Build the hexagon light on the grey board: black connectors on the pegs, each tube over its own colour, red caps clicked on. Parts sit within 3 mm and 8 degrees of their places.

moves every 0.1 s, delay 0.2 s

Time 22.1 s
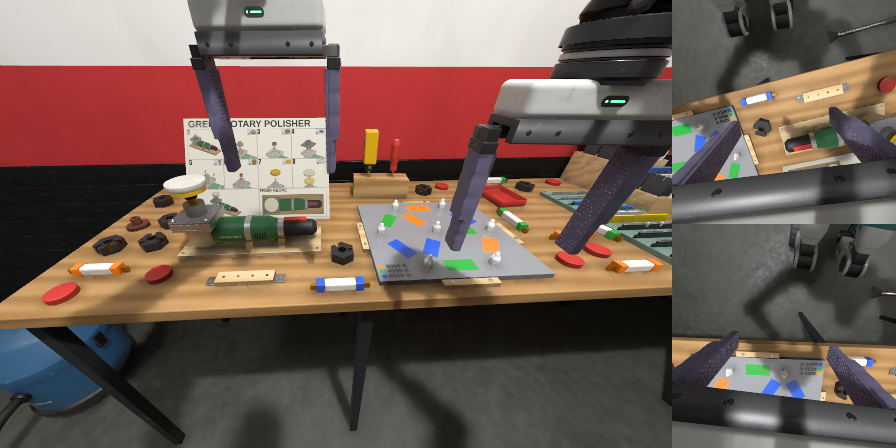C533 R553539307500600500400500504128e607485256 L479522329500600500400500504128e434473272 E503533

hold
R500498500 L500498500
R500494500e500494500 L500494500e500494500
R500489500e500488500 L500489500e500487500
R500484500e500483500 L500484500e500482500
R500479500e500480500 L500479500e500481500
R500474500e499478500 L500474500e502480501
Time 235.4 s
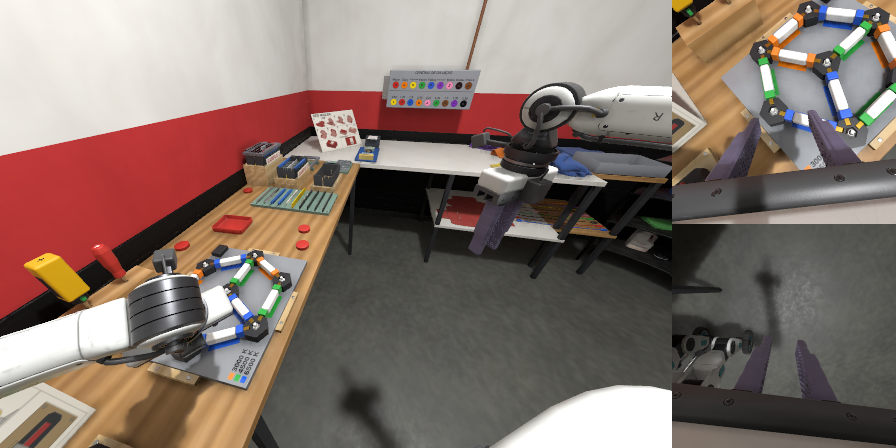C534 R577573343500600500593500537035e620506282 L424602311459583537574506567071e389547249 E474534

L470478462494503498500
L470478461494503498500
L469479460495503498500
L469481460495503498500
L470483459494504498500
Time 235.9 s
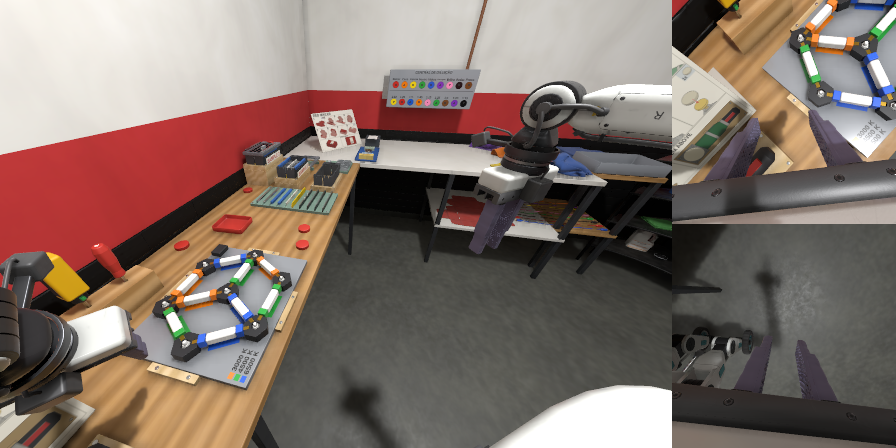C534 R577572343500600500593500537035e620505282 L408589290465588532579509561071e374538225 E474534

L471485458494504497500
L472488456494503497500
L472490455494503497500
L473492455495504497500
L473495454495504497500
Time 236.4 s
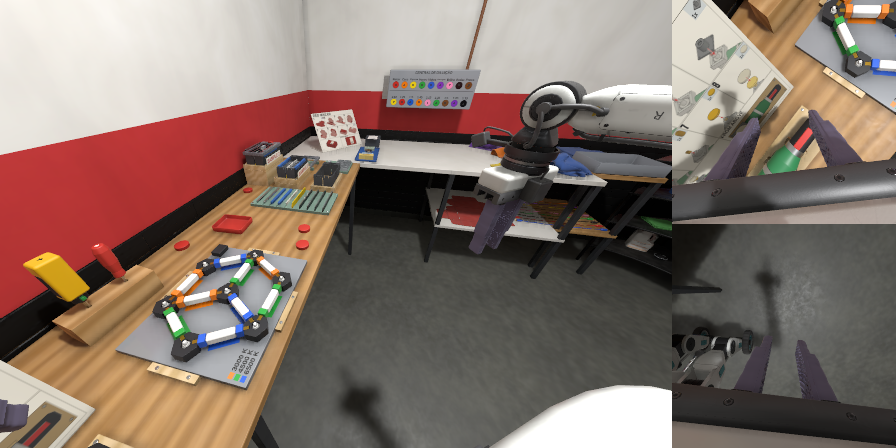C534 R577572343500600500593500537035e620505282 L394581269472592526583510554071e370534191 E474534

L474498453494504497500
L475500453494504497500
L475502452495504497500
L476504452495503497500e529502458
L477505452494504496500e527504466
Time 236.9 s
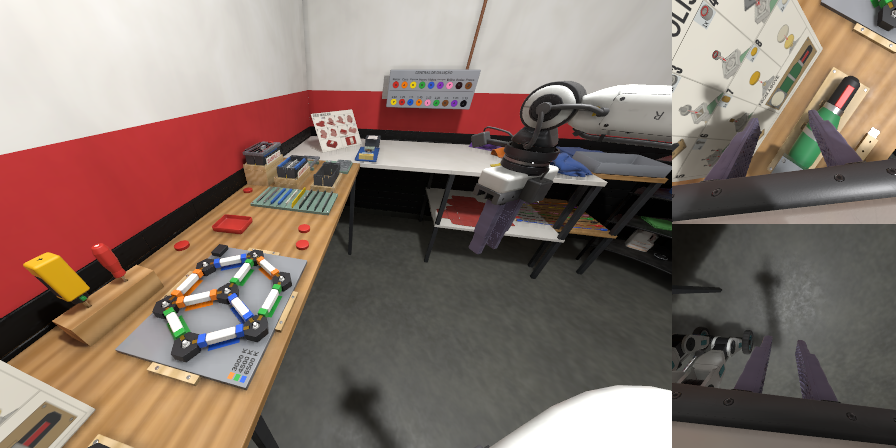C534 R577572343500600500593500537035e620505282 L378579240480596518588509546071e381533158 E474534

L476505452494504496500e526503472
L476505451495504497500e527503476
L477505452495504497500e523502480
L477505452495504496500e519500485
L475506453495504496500e515499489
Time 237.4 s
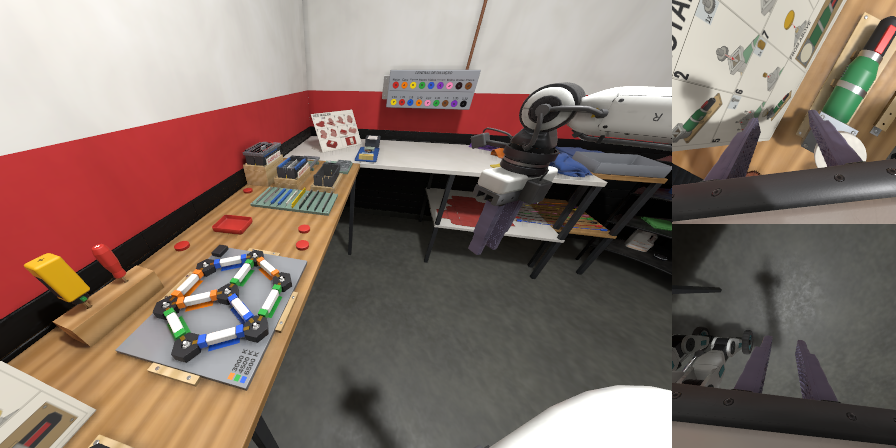C534 R577573343500600500593500537035e620506282 L365582213489599511592506538071e397535139 E474534

L472508455495504497500e509499493
L469510458495504497500e503498497
L465513463496503497500e496498502
L461516469497503498500e489497508
L457519476497502499500e482498513
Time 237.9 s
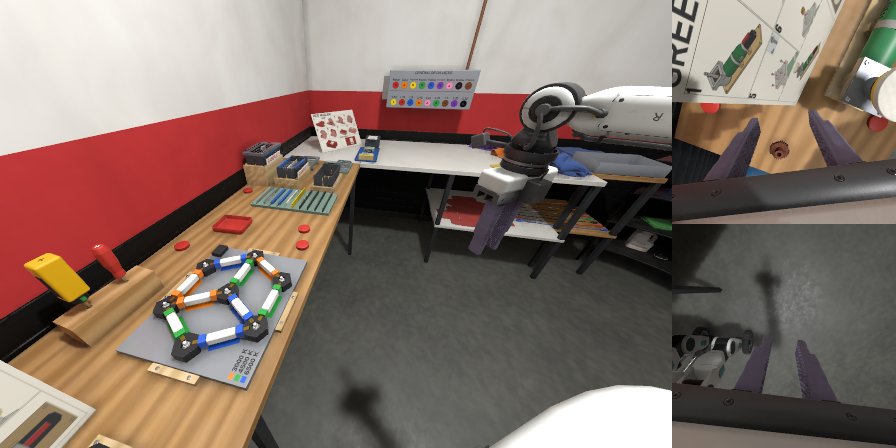C534 R577573343500600500593500537035e620506282 L351586190497600504595502531071e404535134 E474534

L455522484497501500500e477499518
L453524492498501500500e473500523
L453526498
L455531503
L459536504
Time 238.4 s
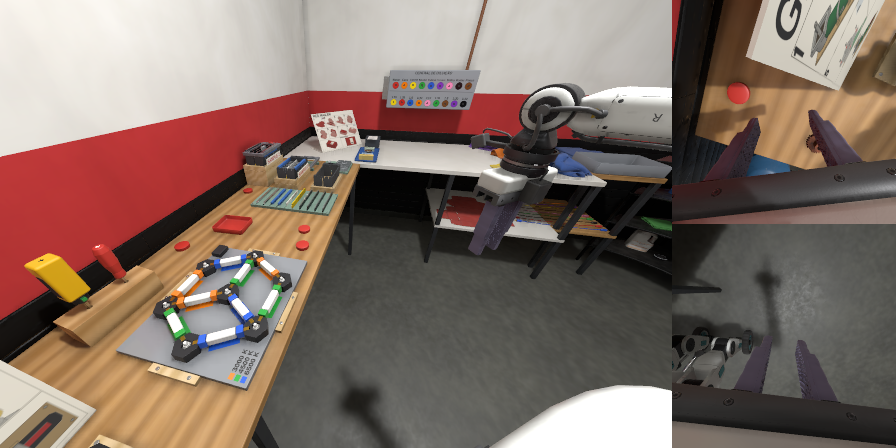C534 R577573343500600500593500537035e621506282 L325599177501600500596498528071e394535142 E474534

L464540504
L469541504
L476534503
L483524502
L491513502
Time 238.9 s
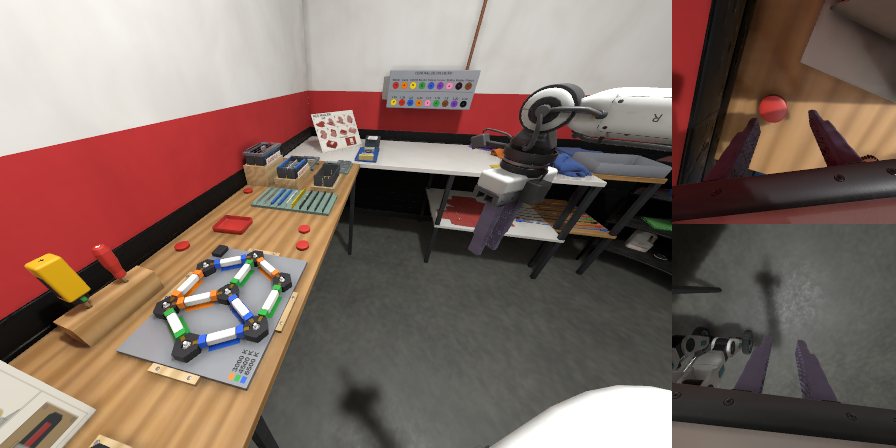C534 R577573343500600500593500537035e621506282 L306619178501600500596499528071e379536162 E474534

hold
hold
hold
L499509502
L499517503
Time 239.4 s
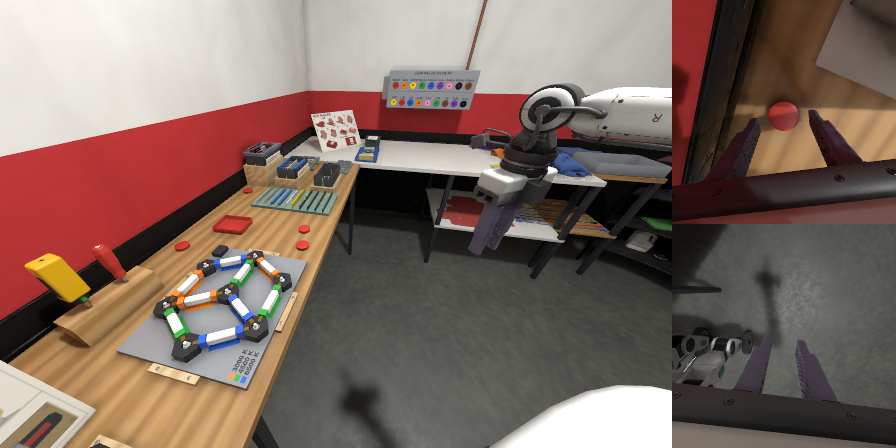C534 R577573343500600500593500537035e621506282 L303624178500600500596500528071e375537170 E474534

L500513502
hold
hold
L500500500500500501467
hold
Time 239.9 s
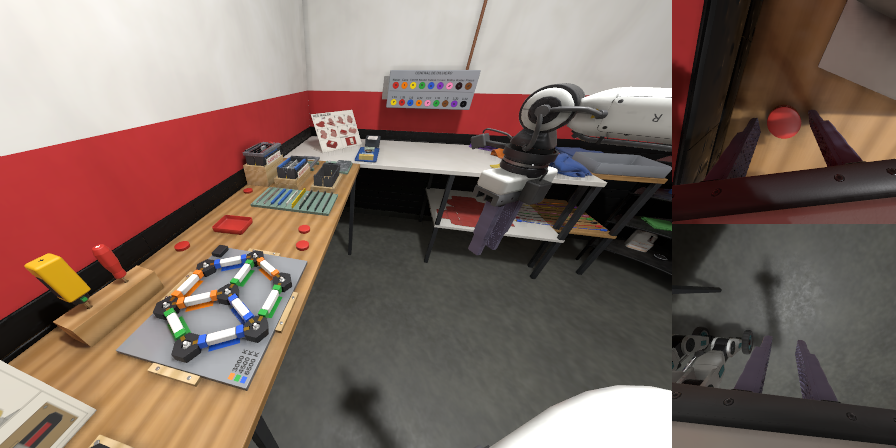C534 R577573343500600500593500537035e621506282 L303629179500600500596500528071e374539172 E474534

L500500500500500500500
hold
L500500500
hold
hold
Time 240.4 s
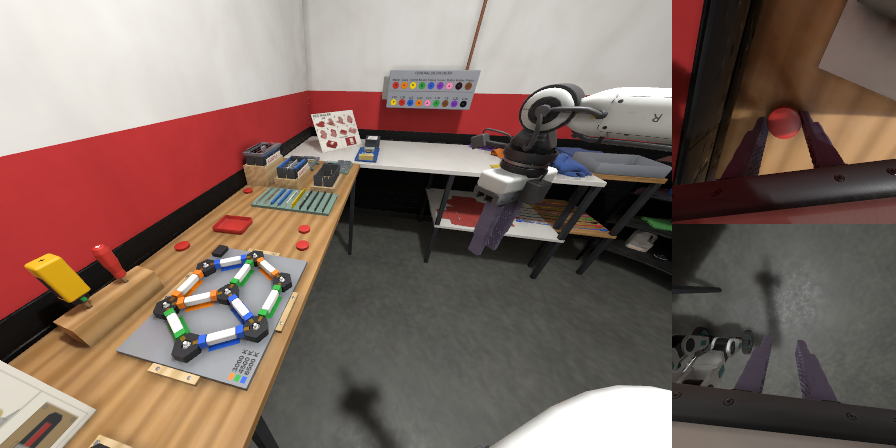C534 R577573343500600500593500537035e621506282 L303629179500600500596500528048e374538171 E474534

hold
L503482500
L508465500
L520458499501500499500
L530458497e524498458
L535459496500500500500e527501459
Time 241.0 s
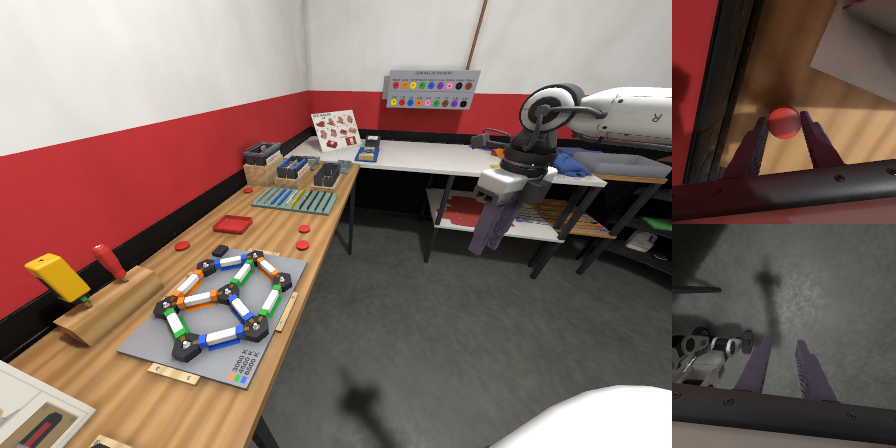C534 R577573343500600500593500537035e621506282 L306619179499600500596501528047e377536165 E474534

L537460496e526502465
L541464496
L546470496
L549477500
L551483506e526502479
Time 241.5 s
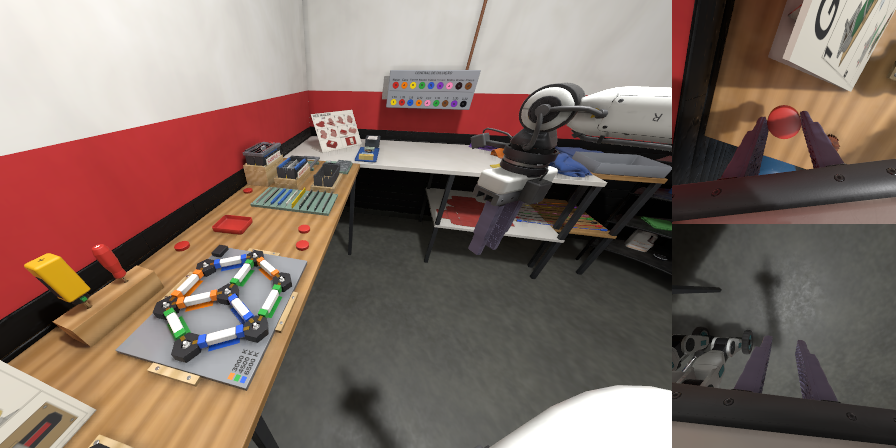C534 R577573343500600500593500537035e621506282 L326597177498600500596502528047e392536144 E474534

L549488518e519497485
Re500500500 L544492530e510490493
L538495540
L532497546
L526498550
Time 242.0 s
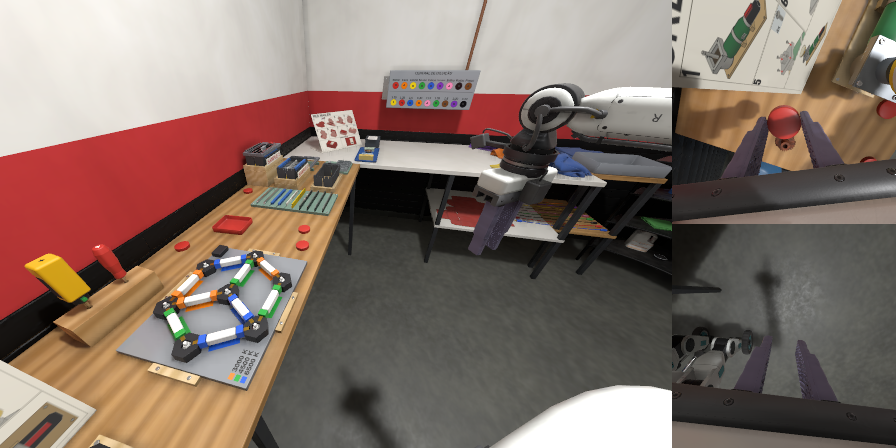C534 R577573343500600500593500537035e620505282 L351589186498600499596502528047e404534134 E474534

L523499551
L521500551e471502526
L520500551e470504530
L520500551
L521502551
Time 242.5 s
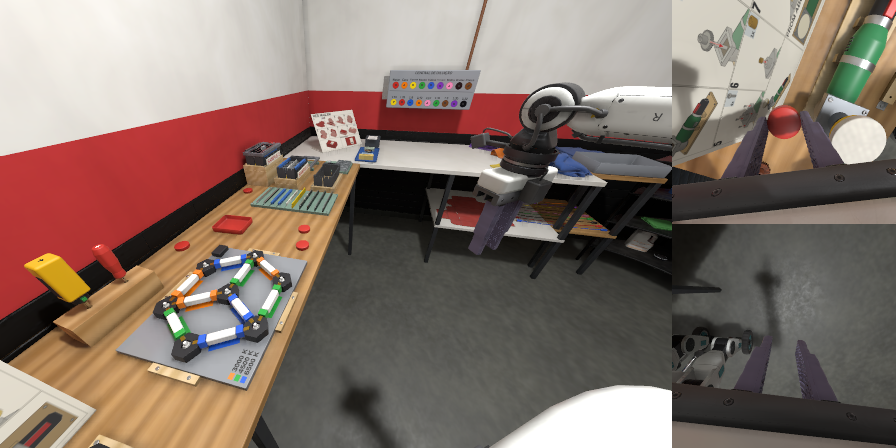C534 R577573343500600500593500537035e620506282 L364588214499600500596501528047e393533143 E474534

L521503551
L521503550
L522505549
L522506549
L523507548
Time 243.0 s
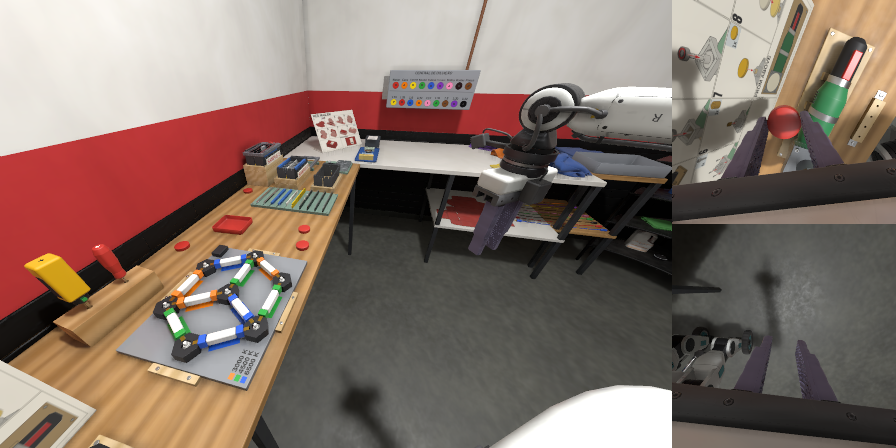C534 R577573343500600500593500537035e621506282 L376590242500600499596501528047e377534165 E474534

L524509547e489502551
L524511547e494502552
L524511547e498503552
L526513546e502505551
L526513545e505504548
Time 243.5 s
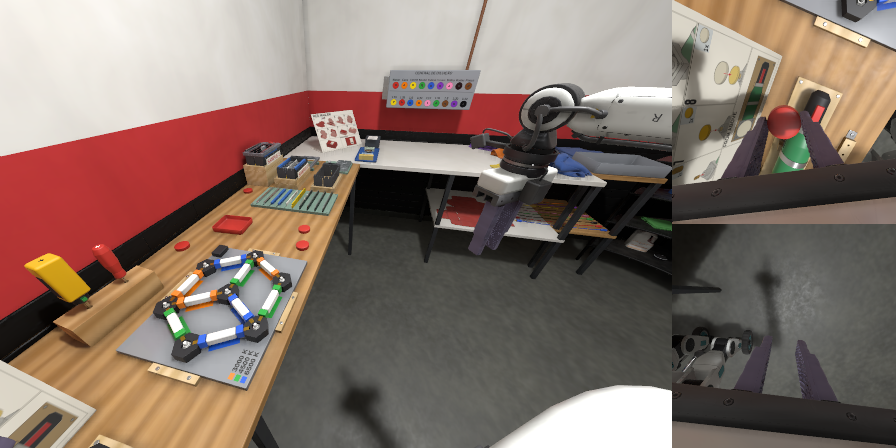C534 R577573343500600500593500537035e621506282 L387594266500600499596501528047e370536194 E474534

L526515545
L526514545
L527515545
L526516545
L524519543
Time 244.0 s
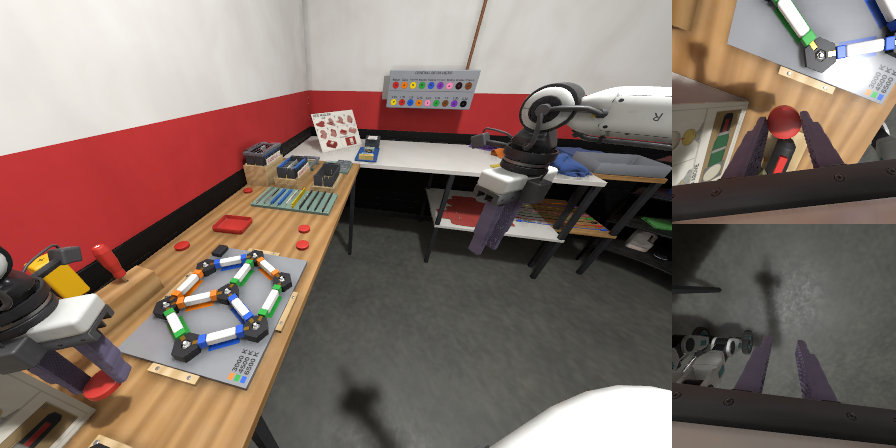C534 R577573343500600500593500537035e621506282 L402601292500600499596501528047e373539223 E474534

L521521541
L514521532
L507519521
L501511510
L500503503
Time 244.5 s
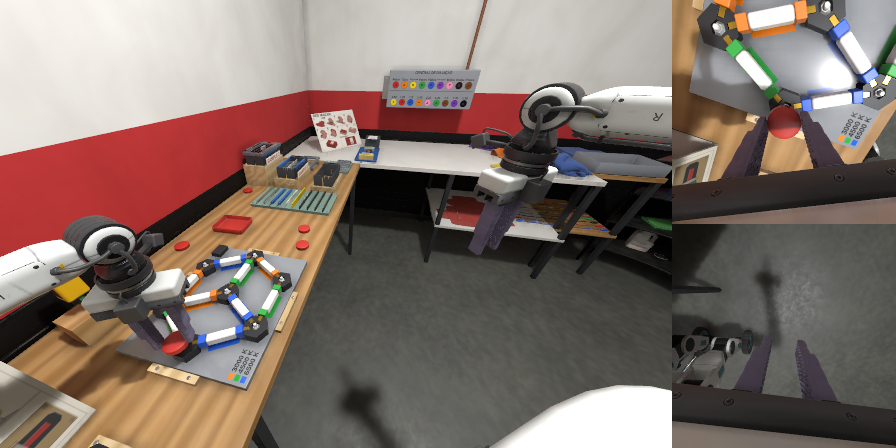C534 R577573343500600500593500537035e620506282 L414613315500600499596501528047e385544245 E474534

hold
hold
L499502500
L499505500
L500506500
L500506500
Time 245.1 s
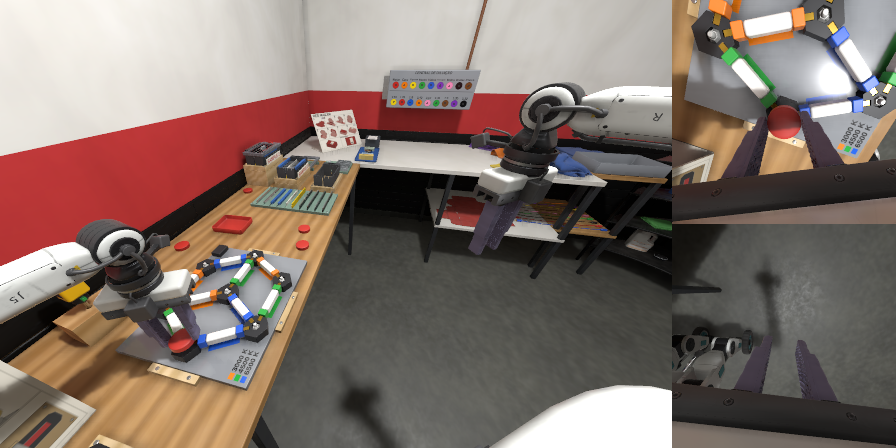C534 R577573343500600500593500537035e620506282 L414615317500600500596500528047e387545247 E474534

L500506500
L500506500
hold
hold
L500501499499500499510
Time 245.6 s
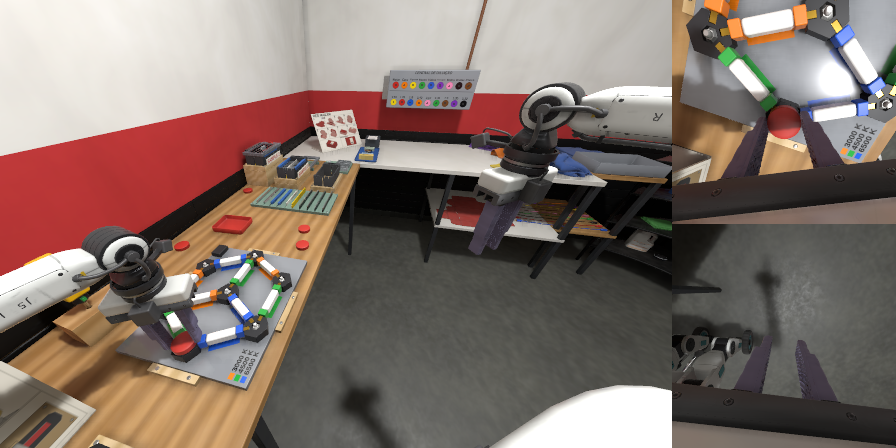C534 R577573343500600500593500537035e621506282 L414618317500600500596500528047e388547247 E474534

hold
L500501499500500500500
hold
hold
hold
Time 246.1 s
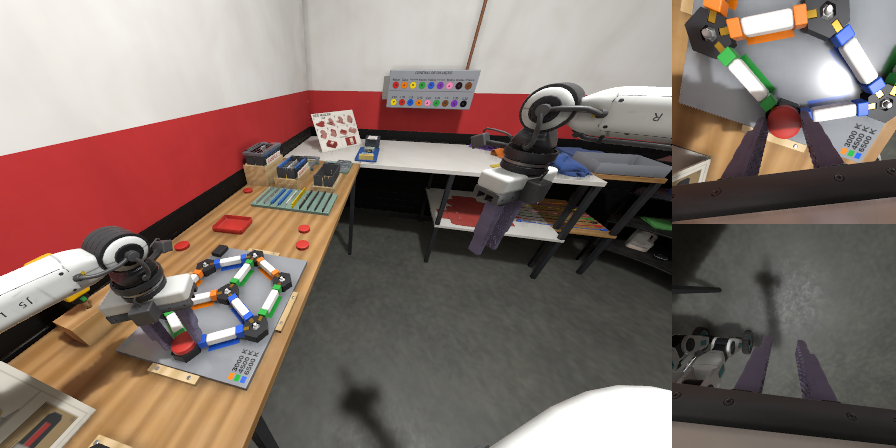C534 R577573343500600500593500537035e620506282 L414619317500600500596500528057e388547247 E474534

hold
L500496500
L500493500
L500493500
L500495499
L500497499
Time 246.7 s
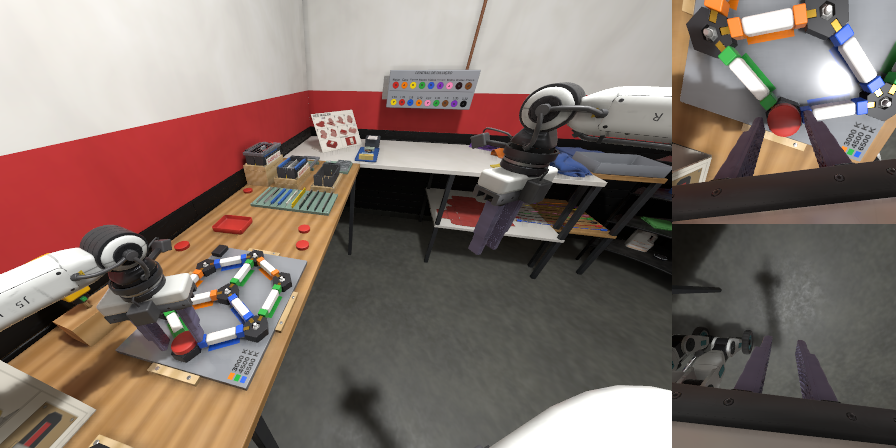C534 R577573343500600500593500537035e621506282 L414617317500600500596500528057e387546247 E474534

hold
hold
L501500500500500500461
hold
L500500500
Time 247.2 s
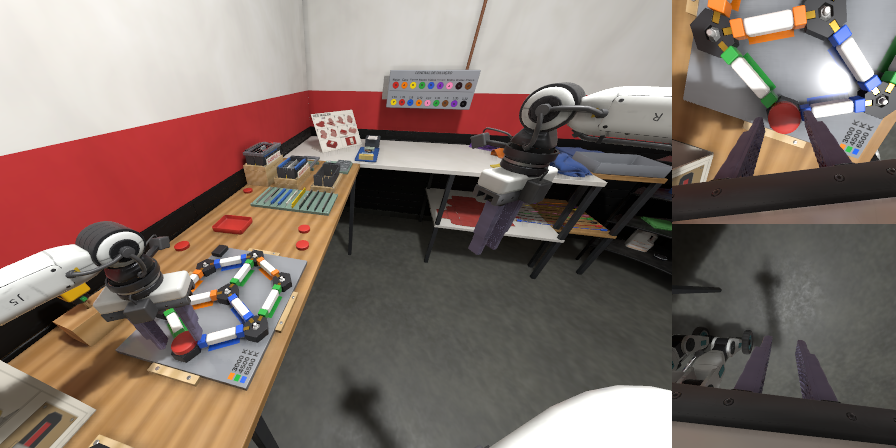C534 R577573343500600500593500537035e620506282 L414616316500600500596500528057e387545246 E474534

hold
hold
hold
hold
hold
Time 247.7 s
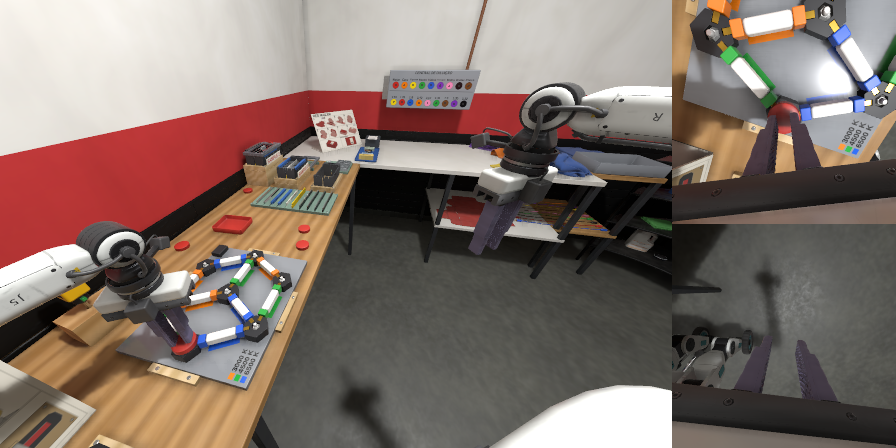C534 R577573343500600500593500537035e621506282 L414616317500600500596500528018e387545247 E474534

L500502500
L500506500
L500508500
L500509500
L500513500
L500518500
L500520500
